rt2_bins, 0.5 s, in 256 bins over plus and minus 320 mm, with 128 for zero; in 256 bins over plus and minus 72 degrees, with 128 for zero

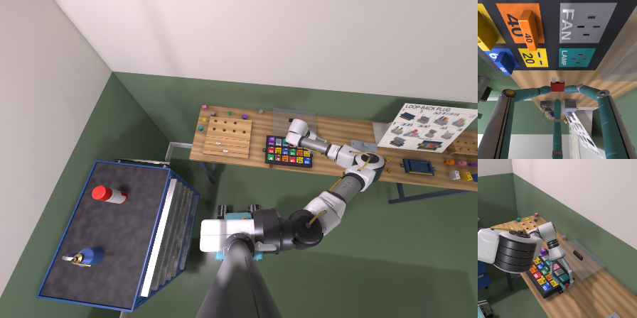R 498 -528 66, -10 -69 -72, 81 -47 35, 28, tips 0 -22 199, 19 12 199, -15 9 198. Base. Camera 36 -11 1095, 36 0 -93, -1 -100 -1

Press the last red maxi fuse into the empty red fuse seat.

0 129 134 126 136 127 128 235 128 128 128 128 128 128 128 128 128 128 128 128
